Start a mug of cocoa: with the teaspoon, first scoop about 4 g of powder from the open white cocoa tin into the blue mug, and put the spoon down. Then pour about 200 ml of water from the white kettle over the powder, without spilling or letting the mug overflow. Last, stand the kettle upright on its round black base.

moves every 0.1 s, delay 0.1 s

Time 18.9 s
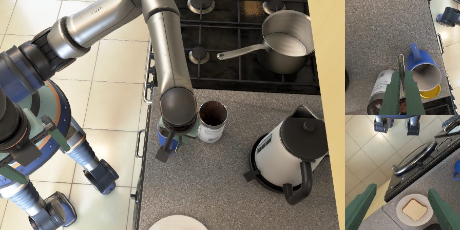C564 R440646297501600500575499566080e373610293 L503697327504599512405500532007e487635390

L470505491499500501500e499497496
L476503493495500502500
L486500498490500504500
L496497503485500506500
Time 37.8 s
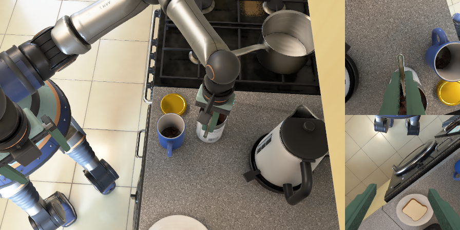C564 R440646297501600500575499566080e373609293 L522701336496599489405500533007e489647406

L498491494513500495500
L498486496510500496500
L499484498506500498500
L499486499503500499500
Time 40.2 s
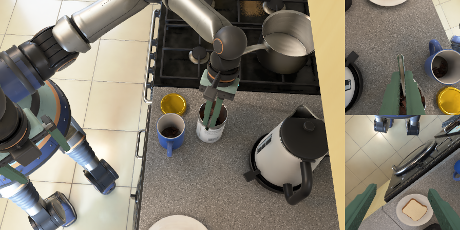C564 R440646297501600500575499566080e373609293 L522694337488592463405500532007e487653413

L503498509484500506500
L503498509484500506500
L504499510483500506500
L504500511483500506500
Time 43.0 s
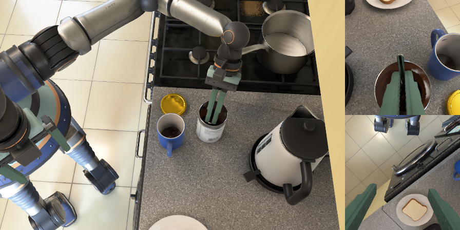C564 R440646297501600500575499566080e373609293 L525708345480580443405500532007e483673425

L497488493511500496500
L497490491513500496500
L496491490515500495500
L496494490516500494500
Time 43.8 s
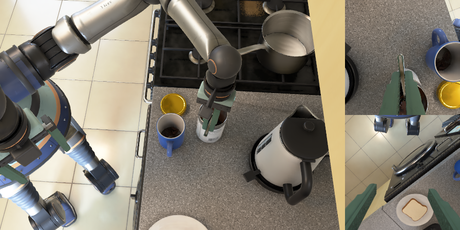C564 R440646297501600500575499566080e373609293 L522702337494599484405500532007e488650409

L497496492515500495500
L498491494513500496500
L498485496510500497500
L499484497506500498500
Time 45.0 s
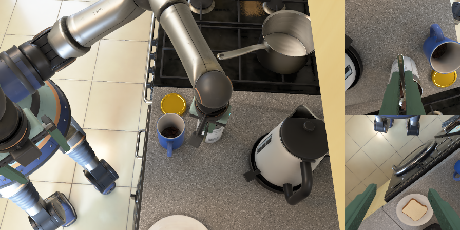C564 R440646297501600500575499566080e373609293 L521694333503600509405500532007e488636392

L501501501491500503500
L500501501487500505500
L500501503485500506500
L501501504484500506500
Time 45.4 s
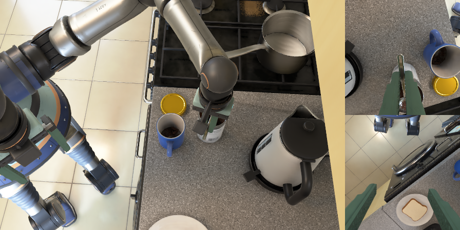C564 R440646297501600500575499566080e373609293 L521694334498600494405500532007e488640398

L502500505483500506500
L502499505483500506500
L502498506483500506500
L503498507483500506500
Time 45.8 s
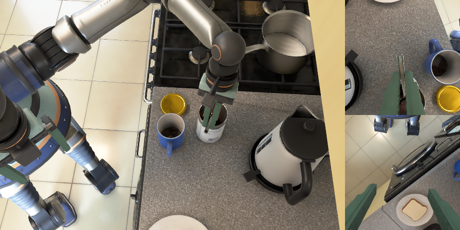C564 R440646297501600500575499566080e373609293 L522694336489594468405500532007e488650410

L503499508483500506500
L503500508483500506500
L502501508483501506500
L502502507483501506500
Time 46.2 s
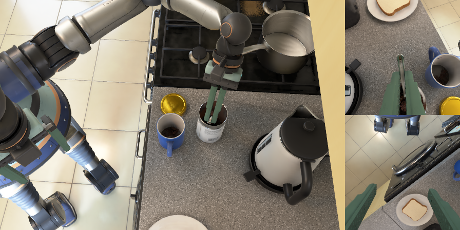C564 R440646297501600500575499566080e373609293 L523694339481581445405500532007e486663420

L503504507483500506500
L503506508483500506500
L503509508484500506500
L502511506487500505500
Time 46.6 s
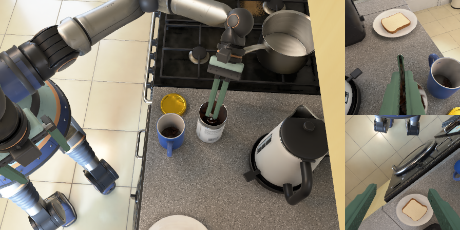C564 R440646297501600500575499566080e373609293 L524696343475562426405500533007e483675426

L502514504491500504500
L501517503494500503500
L500519502497500501500
L500518500e498502502
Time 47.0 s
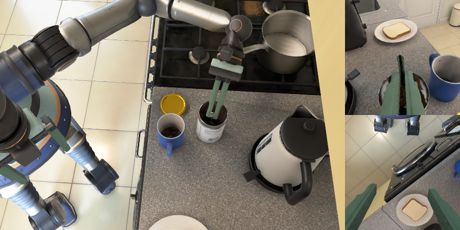C564 R440646297501600500575499566080e373609293 L525703345472550418405499532007e480681428

L499513498505500498500e501495500
L499508497509500497500
L500505498513500495500
L500506501516500494500
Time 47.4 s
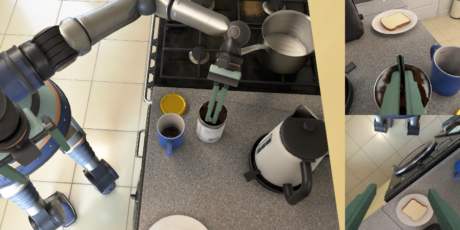C564 R440646297501600500575499566080e373609293 L525708344473558423405500532007e480680428

L501505503517500494500
L502504504516500494500
L501500501513499495500
L499494498510499496500
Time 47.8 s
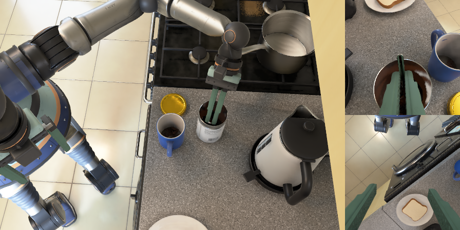C564 R440646297501600500575499566080e373609293 L525710345479577439405500533007e482675426

L498489496509500497500
L497487494510500497500
L497488491512500496500
L497490489515500495500
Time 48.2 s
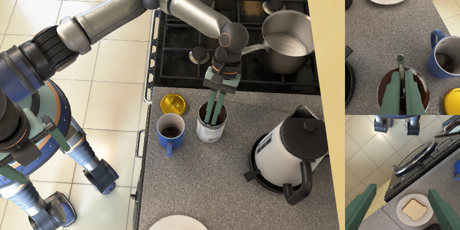C564 R440646297501600500575499566080e373609293 L524705343484586452405500532007e485669423

L496493489517500494500
L496495490517500494500
L496496491517500494500
L497497491517500494500
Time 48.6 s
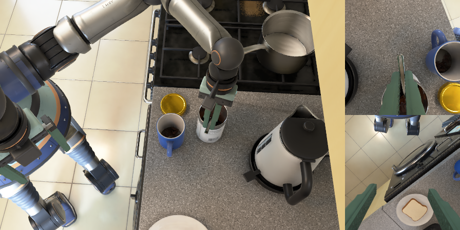C564 R440646297501600500575499566080e373609293 L523702338491597476405500532007e488655413

L497497491517500494500e503476469
L497497492516500494500
L498491494513500495500
L499485496510500496500
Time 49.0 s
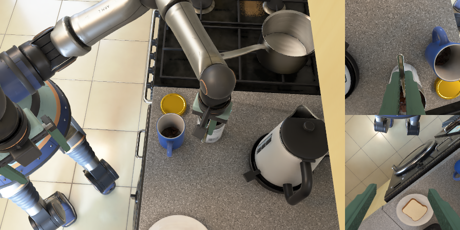C564 R440646297501600500575499566080e373610293 L521701334500600501405500532007e489643399

L499484497507500498500
L499486498504500499500
L500492499
L500497500
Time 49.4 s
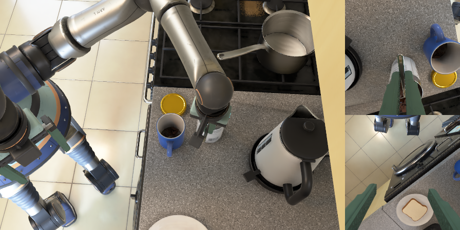C564 R440646297501600500575499566080e373610293 L521694333503599510405500532007e488637392

hold
hold
hold
L494501498
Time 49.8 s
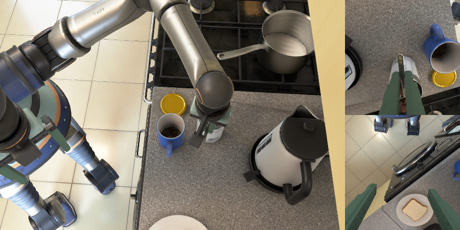C564 R440646297501600500575499566080e373610293 L521694333503599510405500532007e488637392

L487502496501500500500
L478504493
L471505490501500499500
L468505489
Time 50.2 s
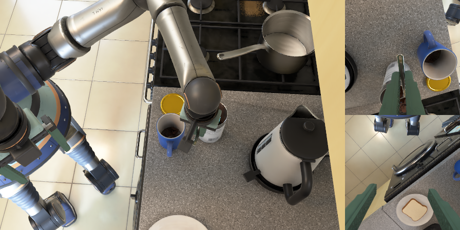C564 R440646297501600500575499566080e373610293 L514695331503599511405500532007e488636392

L466505488501500500500
L467505489
L468505489e499496492
L470505491499500501500
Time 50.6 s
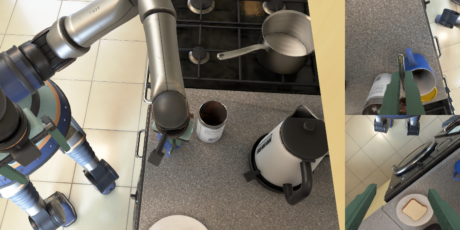C564 R440646297501600500575499566080e373610293 L499697326504599512405500532007e486633389

L475504493496500502500
L486500498490500504500
L497497504485500505500
L501496506483500506500
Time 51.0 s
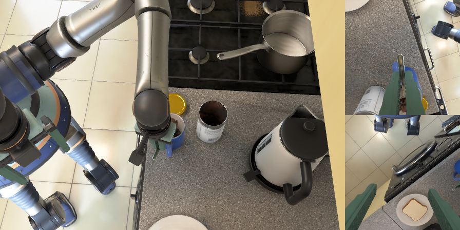C564 R440646297501600500576499566080e373609293 L491698324500600502405500532007e486633392

L502496506482500507500
L503496506482500507500
L503497508483500506500
L503497509484500506500
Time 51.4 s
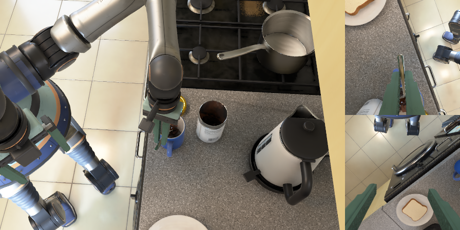C564 R440646297501600500575499566080e373609293 L492696326491596474405500532007e487646410

L503497509483500506500
L503497509483500506500
L504498510484500506500
L504498512484501506500
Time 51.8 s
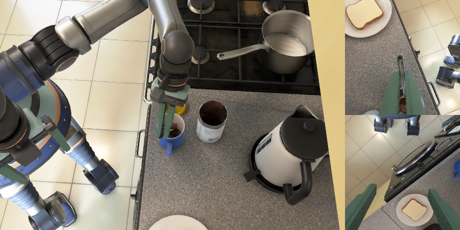C564 R440646297501600500575499566080e373609293 L493695330483585450405500532007e484667423

L504498512483501506500
L504498512482500506500e482547510
L505498513483500506500
L505498513483500506500
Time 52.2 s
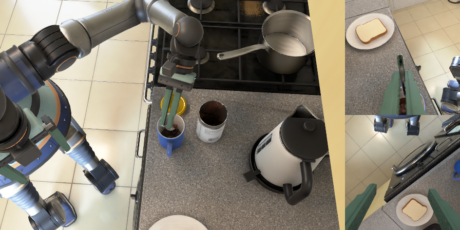C564 R440646297501600500575499566080e373609293 L495694336476567430405500533007e478689429

L504497512484500506500
L504497512485500506500
L504497511486500505500
L503498508490500504500
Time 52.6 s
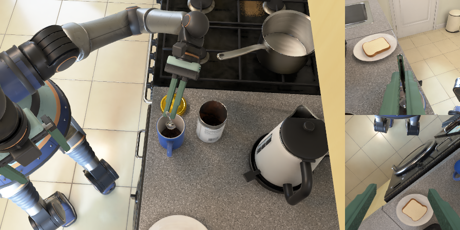C564 R440646297501600500575499566080e373609293 L497693342471546416405500532007e469704429

L502499505494500503500
hold
L500500500499500500500
hold
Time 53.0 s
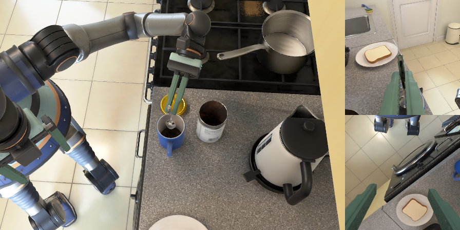C564 R440646297501600500575499566080e373609293 L498693343470538412405500532007e466710429

hold
R500498500 L500498500
R500492500e500492500 L500492500e500491501
R500484500e500483500 L500484500e500482501
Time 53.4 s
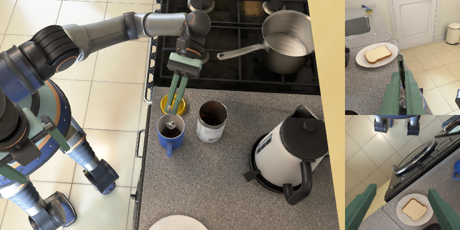C564 R440646297501600500576499566080e373609293 L497692343470537412405500532007e466710429

R500478500e500479501 L500478500e501477500
R500474500e502480501 L500474500e503476500
R500477500e501481500 L500477500e501479500
R500480500e500480500 L500479500e500480500
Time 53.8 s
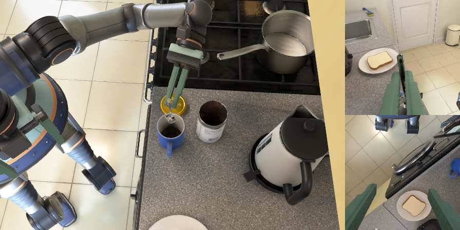C564 R440635297501600500575499566080e374602293 L498682343470537412405500532007e467701429

R500481500e500480500 L500481500e500480500
R500481500e500480500 L500481500e500481500
R500481500e500480500 L500481500e500481500
R500485500e498479499 L500485500e498483500
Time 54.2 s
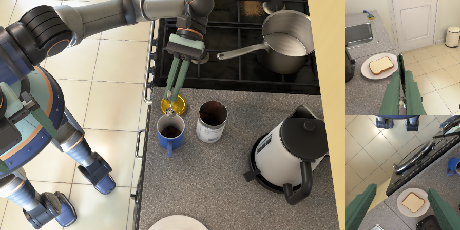C564 R440627297501600500575499566080e374593293 L498673343470537412405500532007e467692429

R500493500e497485499 L500493500e497490500
L500499500
hold
hold
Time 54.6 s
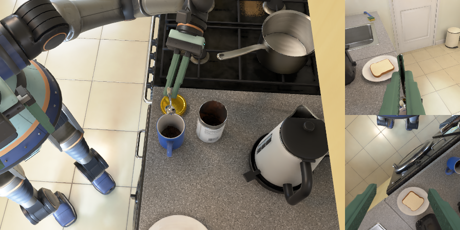C564 R440624297501600500575499566080e373587293 L498670343470537412405500532007e466687429

hold
L495502496500502500500
L490507490501504500500
L482513482501506499500
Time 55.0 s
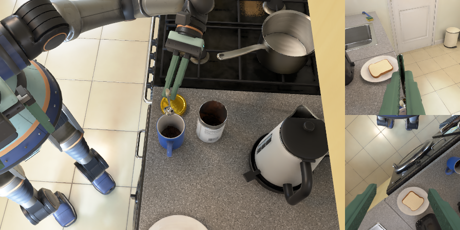C564 R440624297501600500575499566080e373587293 L496671342468538413406500534007e466687429

L474518476501509499500
L467523469502512499500
L464525466502513499500
L463527464502514498500
